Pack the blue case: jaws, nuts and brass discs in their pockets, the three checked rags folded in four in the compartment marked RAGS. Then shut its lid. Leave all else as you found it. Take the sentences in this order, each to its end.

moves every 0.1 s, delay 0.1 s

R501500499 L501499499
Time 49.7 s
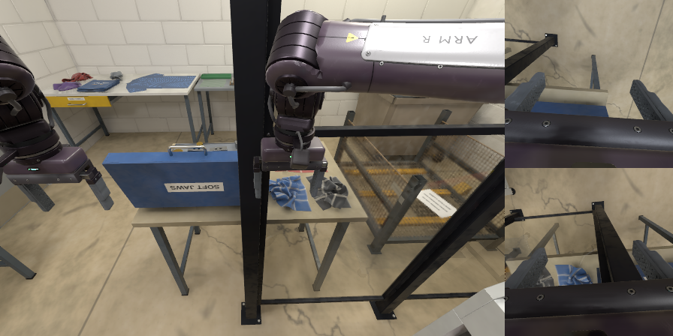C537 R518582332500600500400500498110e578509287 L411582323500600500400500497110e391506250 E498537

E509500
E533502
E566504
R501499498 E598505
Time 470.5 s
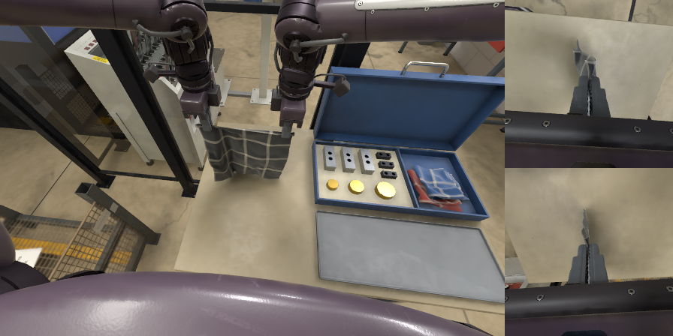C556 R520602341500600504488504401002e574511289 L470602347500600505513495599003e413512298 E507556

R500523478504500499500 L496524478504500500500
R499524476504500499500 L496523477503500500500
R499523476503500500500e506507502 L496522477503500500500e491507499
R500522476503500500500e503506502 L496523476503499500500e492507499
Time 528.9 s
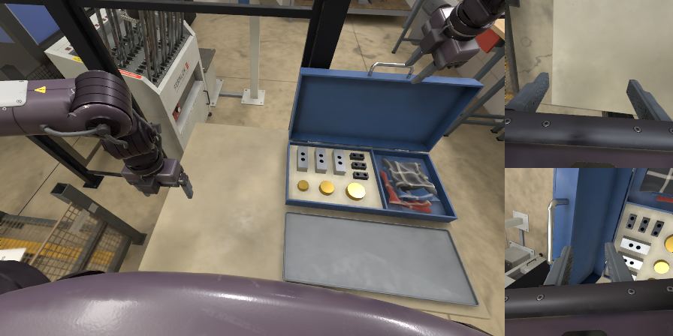C556 R600575377504592539509538408040e604519276 L445623312500600500600500494100e382531281 E507556

R497496527503512504500
R498501526502510504500
R499504522502508503500
R501504514502505502503
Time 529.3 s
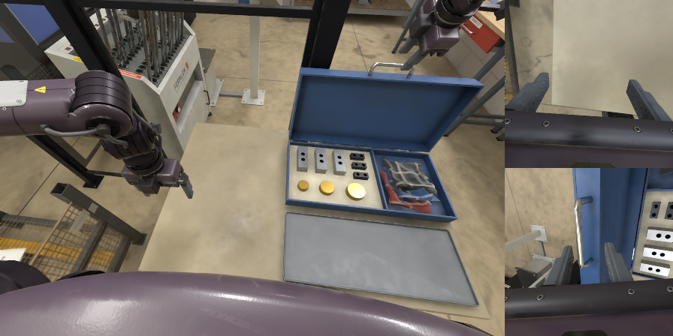C556 R599575389505591541492541409046e594521286 L445623312500600500600500494100e382531281 E507556

R501502507501503501493
R501500502
hold
hold
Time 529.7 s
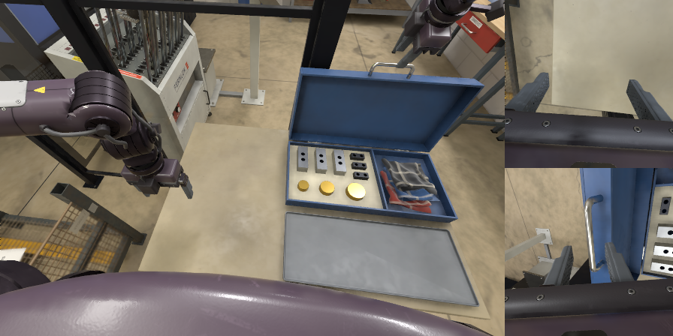C556 R600576391505591542489542410039e591523288 L445623312500600500600500494100e382531281 E507556

hold
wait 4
R500500497
R500500496
hold
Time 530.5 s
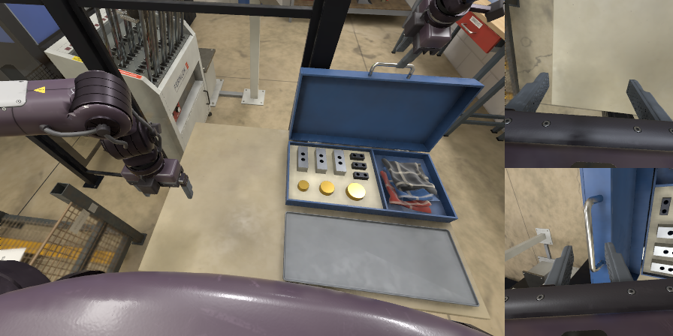C556 R600576391505591542489542410039e591522288 L445623312500600500600500494100e382531281 E507556

hold
hold
R501502499500500500503
R501504500500500500493
R500508502
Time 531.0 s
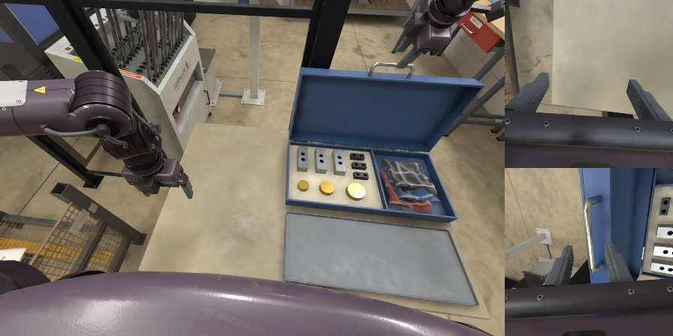C556 R600577391505591542489542410039e591523288 L445623312500600500600500494100e382531281 E507556

R500511503500500500487
R501513504
R501514504501501501486
R501512503
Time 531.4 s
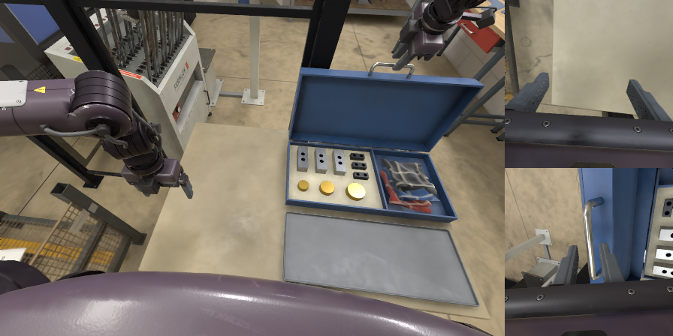C556 R600582394505591542489542410020e590526291 L445623312500600500600500494100e382531281 E507556

R501509501500500500497
R500506500
R499504500
R500502499
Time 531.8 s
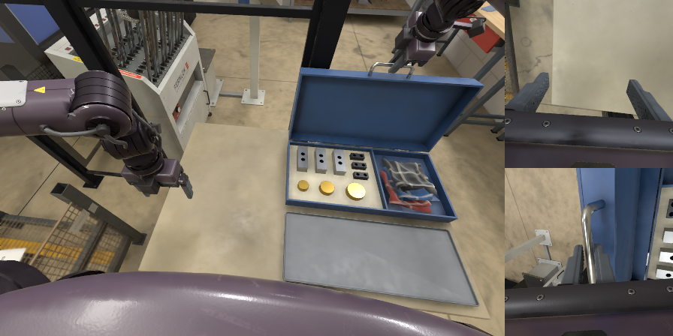C556 R601586396505591542488542410013e588528292 L445623312500600500600500494100e382531281 E507556

R500500498
hold
hold
R500499495501500500500
R500499493
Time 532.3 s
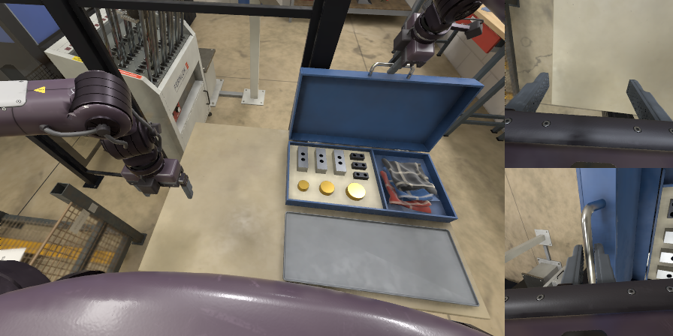C556 R601586395505591542488542410013e590528291 L445623312500600500600500494100e382531281 E507556

R499498488501500500500
R498497484502499500500
R497497479e523495482
R497497475501500500500
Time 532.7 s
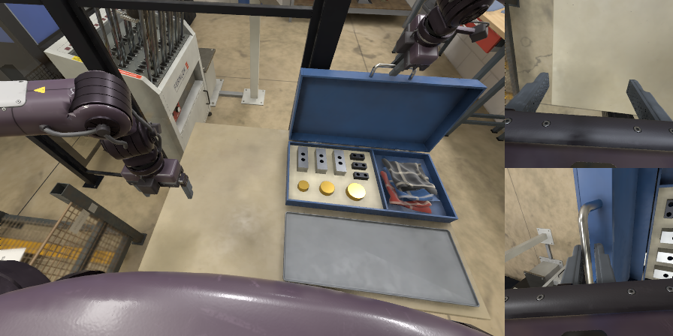C556 R600585390505589544489545411013e599526284 L445623312500600500600500494100e382531280 E507556

R497498474502500499500
R497498474502500500500
R497499474502500500500
R497500475
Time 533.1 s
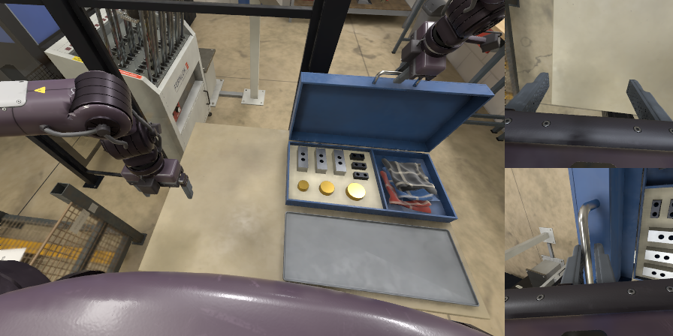C556 R598584379506588547489548413013e610526273 L445624312500600500600500494100e382531281 E507556

R497501475501500500500
R497502475502500500500
R497503474
R497504474501500500500
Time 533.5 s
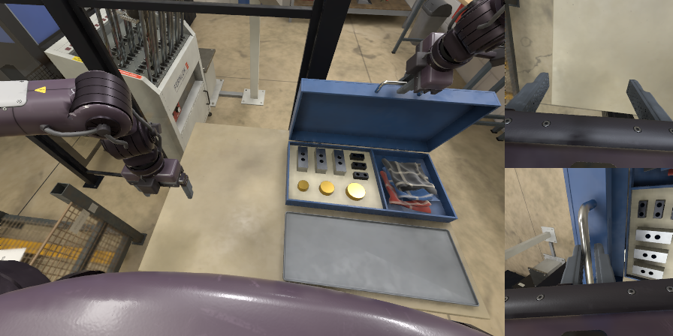C556 R597585368506587549489550414013e618529264 L445624312500600500600500494100e382531281 E507556

R497504475502500500500e511504481
R497505476502500500500
R497506476502500500500
R497507476
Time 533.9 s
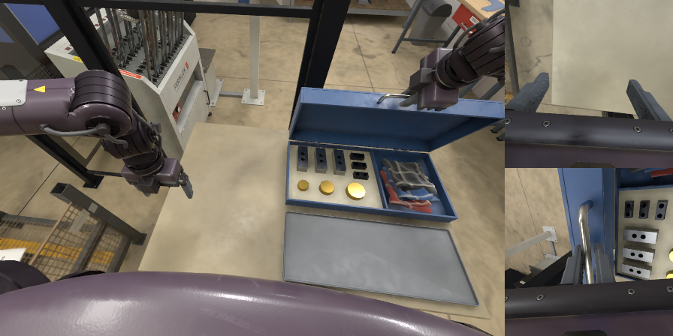C556 R596587358507585552489553416013e623531255 L445623312500600500600500494100e382531281 E507556

R497508477501499500500
R497508477502499500500
R497509477502500500500
R497510477502500500500
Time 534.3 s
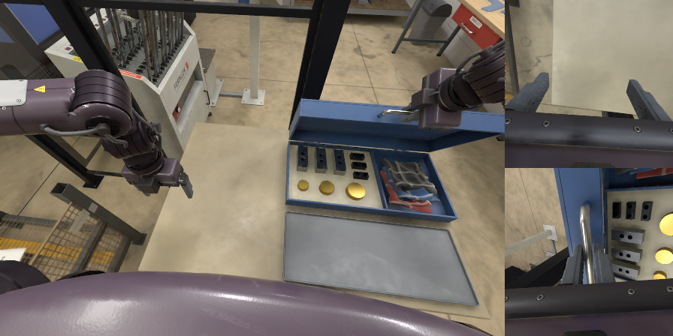C556 R595591348506584555490555417013e627536246 L445623312500600500600500494100e382531281 E507556

R497511478502500500500
R497512479502500500500
R497513479502500499500
R497513480
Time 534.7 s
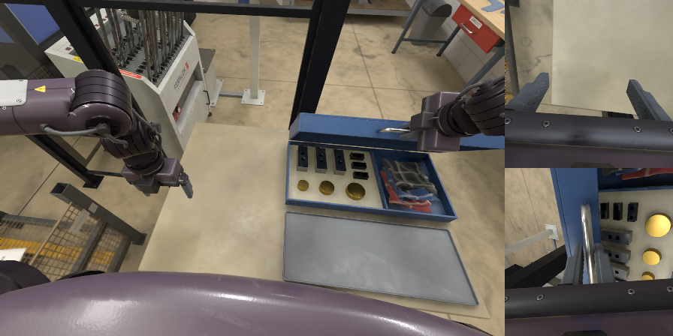C556 R594597339507582557490558419013e629542238 L445623313500600500600500494100e382531281 E507556

R497514480502500500500
R497514481
R497515481502500500500
R497516482502500500500
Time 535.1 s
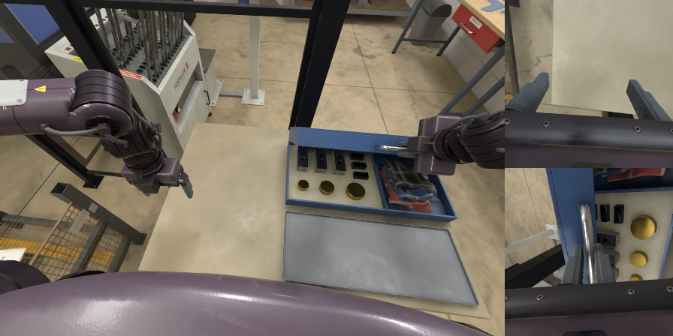C556 R592604331507580559490560421013e630547229 L445623313500600500600500494100e382531281 E507556

R498517482502500500500
R498517483502500500500
R498518484502500500500
R498518485502500499500
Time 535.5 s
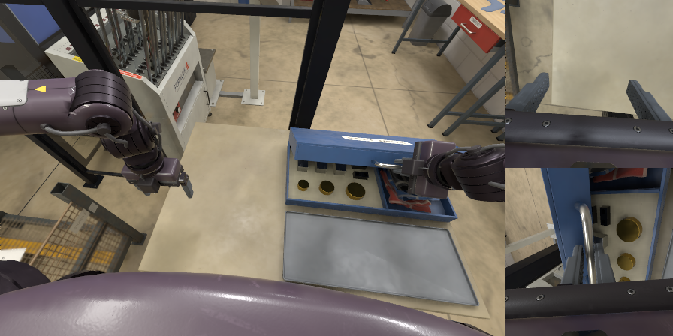C556 R592612324507578562490562422013e630552220 L445623313500600500600500494100e382531282 E507556

R498518486502500499500
R498519486502500500500
R498520487502500500500e496509481
R498520488502500500500e496506484
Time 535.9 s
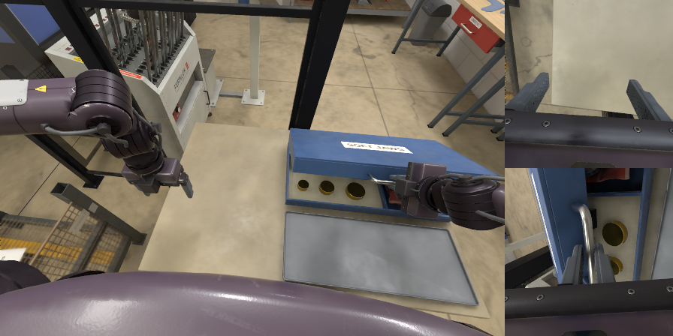C556 R591622318508577564491564424013e628556211 L445623313500600500600500494100e382531282 E507556

R498520489503500500500e497498486
R498522489502500500500e498495491
R498521491502500500500e500495496
R498521491502500500500e501494500
